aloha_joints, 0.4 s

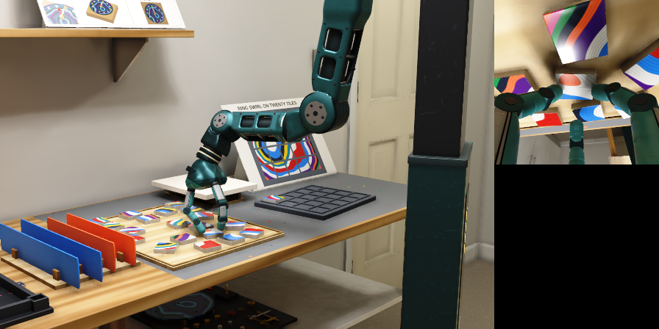R joints 11 3 83 30 -69 147, 394 15 39, -26 22 -94, -91 -37 16, 46, tips 0 -28 153, 25 15 153, -32 18 152. Torso joints 823. Base. Camera -217 1375 479, 35 -92 -19, -93 -36 0
[0.197, 0.061, 1.446, 0.532, -1.208, 2.572, 0.31, 0.000, -0.028, 0.153, 0.025, 0.015, 0.153, -0.032, 0.018, 0.152, 0.823, 0.000, 0.000, 0.000]

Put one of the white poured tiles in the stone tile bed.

[0.262, 0.052, 1.558, 0.514, -1.311, 2.619, 0.21, 0.000, -0.022, 0.152, 0.011, 0.007, 0.147, -0.032, 0.018, 0.152, 0.823, 0.000, 0.000, 0.000]
